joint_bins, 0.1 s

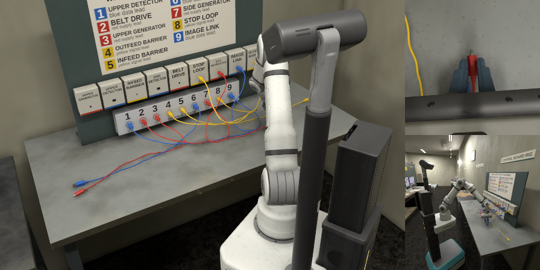R joints 53 31 106 -45 41 102, 311 -512 39, -27 -42 -87, -85 53 0, 13. Torso joints 428. Base. Camera -336 871 936, 52 -66 -54, -81 -59 -6

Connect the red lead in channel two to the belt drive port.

125 118 134 130 127 117 0 128 128 128 128
